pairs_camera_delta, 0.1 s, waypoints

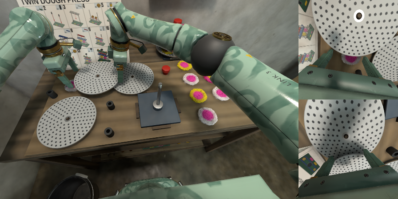R -130 -125 529, -19 57 80, 13 82 -56, 91. L -338 -101 516, 0 55 83, 14 82 -55, 91. Base. Head -7 56. Camera 429, 0 -56 -83

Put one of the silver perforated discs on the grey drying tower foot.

R: position x=-4 y=+7 z=+10 rotation rx=+0.1 ry=+0.0 rz=+0.0 | L: position x=+4 y=+6 z=+8 rotation rx=-0.3 ry=-0.1 rz=-0.1 | base forward=+0 left=+0 turn_left=+0.0 | head pan=+0.3 tilt=+0.0
